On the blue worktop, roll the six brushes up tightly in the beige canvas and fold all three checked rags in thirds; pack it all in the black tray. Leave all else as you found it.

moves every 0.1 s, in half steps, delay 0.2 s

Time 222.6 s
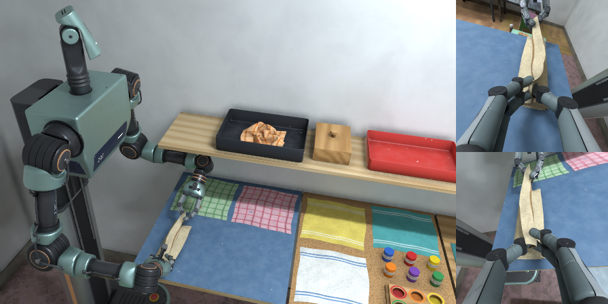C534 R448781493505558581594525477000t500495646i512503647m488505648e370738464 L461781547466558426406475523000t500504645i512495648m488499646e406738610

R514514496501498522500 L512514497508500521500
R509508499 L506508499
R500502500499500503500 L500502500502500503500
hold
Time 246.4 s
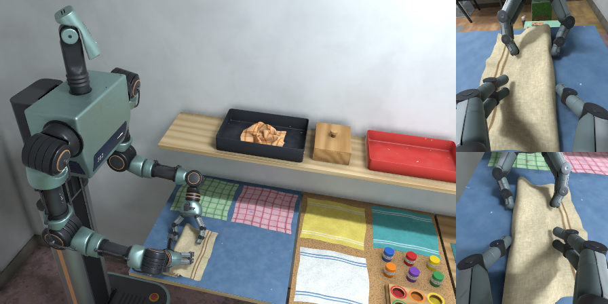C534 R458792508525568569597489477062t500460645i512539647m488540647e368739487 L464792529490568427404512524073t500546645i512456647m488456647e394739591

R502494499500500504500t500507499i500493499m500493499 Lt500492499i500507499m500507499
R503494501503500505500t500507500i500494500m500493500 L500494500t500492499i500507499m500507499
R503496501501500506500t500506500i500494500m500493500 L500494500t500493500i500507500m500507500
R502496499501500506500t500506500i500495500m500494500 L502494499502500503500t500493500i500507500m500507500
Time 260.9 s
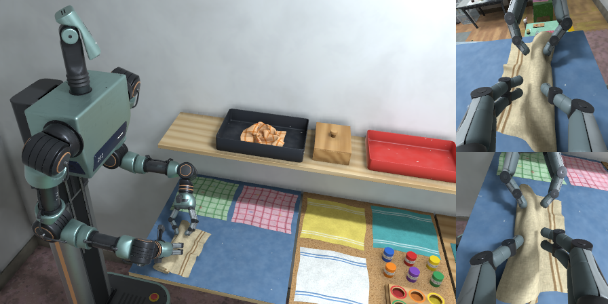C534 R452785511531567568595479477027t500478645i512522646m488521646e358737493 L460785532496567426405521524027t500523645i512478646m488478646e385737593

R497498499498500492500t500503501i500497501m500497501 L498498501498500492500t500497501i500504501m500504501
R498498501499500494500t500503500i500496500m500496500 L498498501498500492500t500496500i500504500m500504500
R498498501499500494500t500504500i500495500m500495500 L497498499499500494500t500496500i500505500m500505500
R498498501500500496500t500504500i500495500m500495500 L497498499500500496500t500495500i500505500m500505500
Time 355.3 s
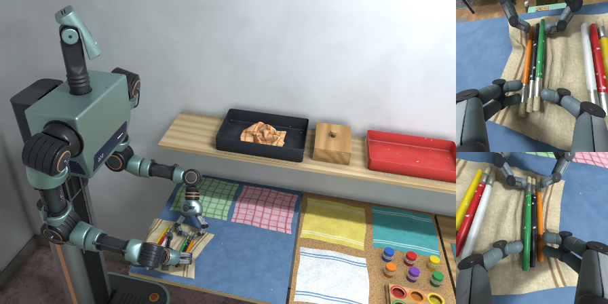C534 R458793506529575560595481477026t500479628i512522629m488522630e365738492 L467793533498575434405518523025t500521628i512479630m488478630e392739590

Rt500501500m500498500 Lt500499500
Rt500501500i500499500 Lt500498500i500501500m500501500
Rt500501501i500498501m500498501 Lt500497501i500504501m500504501
Rt500503501i500496501m500496501 Lt500497501
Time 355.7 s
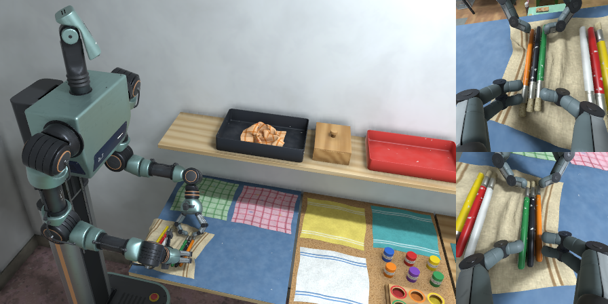C534 R459792506529575560595481477024t500480628i512521629m488521630e365738492 L467792533498575434405518523023t500519628i512480630m488480630e391738590

Rt500503501m500496501 Lt500497501i500504501m500504501
Rt500503500i500496500m500495500 Lt500497500i500505500m500505500
Rt500503500i500495500m500495500 Lt500497500i500505500m500505500
Rt500503500m500495500 Lt500497500i500505500m500505500
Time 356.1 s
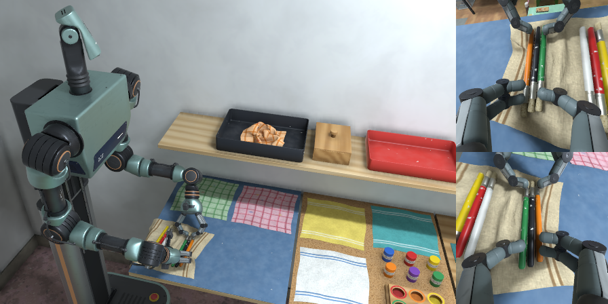C534 R459792506529575560595481477017t500483629i512517630m488517631e365738492 L467792533498575434405518523015t500516629i512484631m488484630e391738590

Rt500503500i500496500m500495500 Lt500497500i500505500m500505500
Rt500503500i500495500m500495500 Lt500497500i500505500m500504501
Rt500503500m500495500 Lt500497500i500505500m500504501
Rt500504500i500495500m500495500 Lt500496500i500505500m500504501
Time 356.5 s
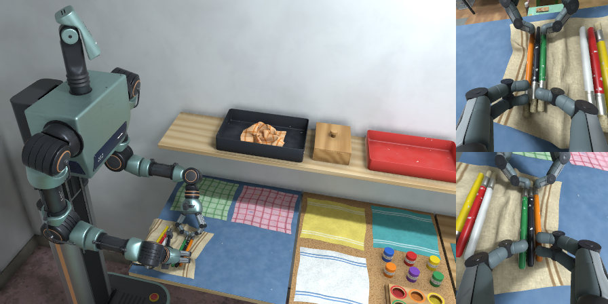C534 R459792506529575560595481477008t500486629i512512630m488511630e365738492 L467792533498575434405518523005t500513629i512490631m488490630e391738590

Rt500504500i500495500m500495500 Lt500496500i500505500m500504501
Rt500504500i500495500 Lt500496500i500503500m500503501
Rt500504500 Lt500498500i500501500m500499501
Rt500504500 Lt500499499i500502499m500501500
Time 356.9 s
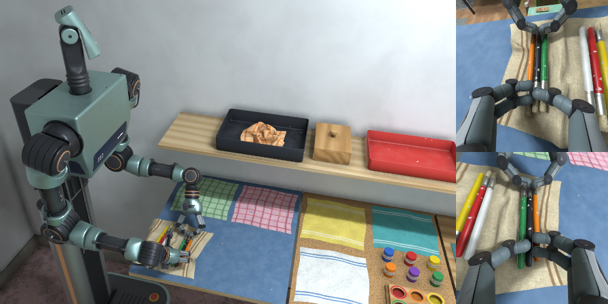C534 R459792506529575560595481477000t500491630i512507630m488505630e365738492 L467792533498575434405518523000t500508629i512495631m488496630e391738590

Rt500501499m500499500 Lt500498498i500503498m500501500
Rt500502498i500498499m500497499
Rt500502498i500497499 Lm500501500
Lt500499500i500501500m500500501
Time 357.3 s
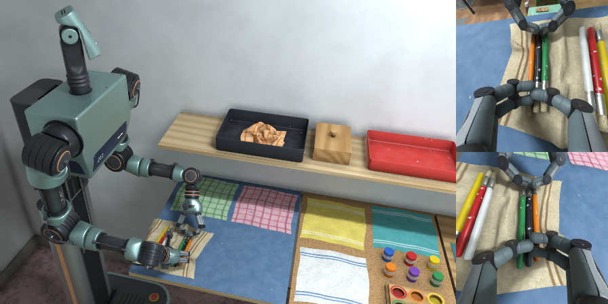C534 R459792506529575560595481477000t500493629i512505630m488504630e365738492 L467792533498575434405518523000t500507629i512497630m488497629e391738590

Rt500501500i500499500m500499500
hold
R497494502502500503500t500498500i500503500m500503500 L497496499499500503500t500502500i500497500m500496501
R495492503502500508500t500499500i500502500 L494492501500500507500t500501500m500497501
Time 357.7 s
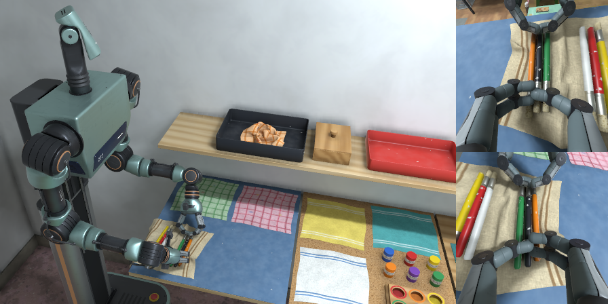C534 R459792506529575560595481477000t500493629i512504630m488503630e365738492 L467792533498575434405518523000t500507629i512497630m488497629e391738590

R494490501503500510500t500490501i500511500m500512500 L494490501501500509500t500510501i500489500m500488501
R492490502505500509500t500494501i500507501m500507501 L494488501502500511500t500506501i500493501m500493501
R492490502505498509500t500491500i500511501m500510501 L493488500502502511500t500509500i500489500m500490500
R493490504503500510500t500497500i500504501m500503501 L493488500501500509500t500502500i500496501m500497501
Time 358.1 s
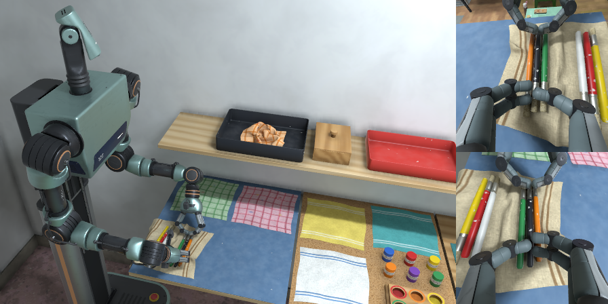C534 R457790507525575562596488476007t500487630i512511630m488511630e367738491 L466791533493575434404512523008t500514630i512489630m488488630e393739590

R493490504503500510500t500491501i500509500m500509500 L493490500499500510500t500508501i500491500m500491500
R493488504505500509500t500487500i500513500m500514500 L491490501499500510500t500513500i500487500m500487500
R494492501503500505500 L494492501501500506500
Rm500508500
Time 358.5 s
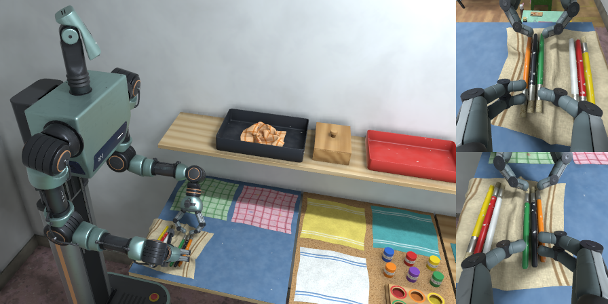C534 R456788507519574564597495476025t500478630i512520631m488520631e368739490 L464789533488574434403505524025t500522630i512480631m488480631e394739590

hold
hold
hold
Lt500503504i500496504m500496504
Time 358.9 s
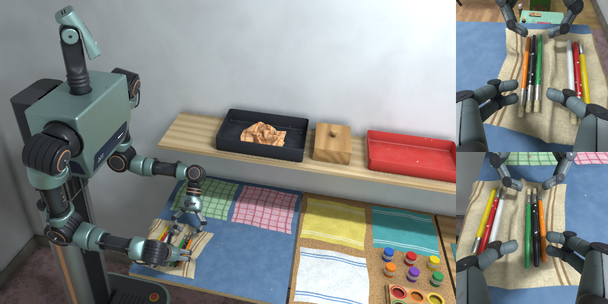C534 R456788507519574564597497476040t500471630i512528631m488528631e368739490 L464788533487575435403503524040t500530629i512472631m488472631e395739589

Lt500512512i500484513m500484513
Lt500531516i500467516m500467516
Lt500538512i500465512m500465512
Lt500528505i500471504m500471504
Lt500516500
